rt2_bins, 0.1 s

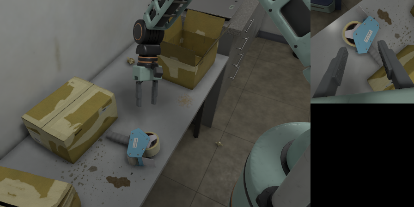R 429 298 194, -48 18 -86, -27 90 34, 50. Camera -149 444 791, 68 -21 -70, -29 -96 0

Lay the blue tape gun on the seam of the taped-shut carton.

0 129 137 123 123 121 140 96
